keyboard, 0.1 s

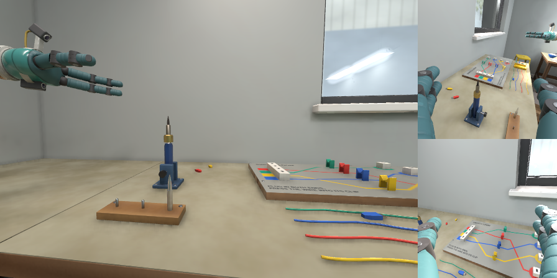R 398 -154 170, -29 7 95, 96 2 29, 126, tips 0 -74 146, 12 73 147, -12 73 147. L -220 -109 336, 97 8 23, 23 -6 -97, 126, tips 0 74 146, 12 -73 147, -12 -73 147. Base. Camera 122, 0 6 100, 100 0 0

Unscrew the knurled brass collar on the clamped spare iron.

R> a5 f3 w7 k1 q1 j1 x19 index 0 -2 0 middle 0 -2 0 L> d3 f1 w1 k2 j2 x19 index 0 1 0 middle 0 1 0
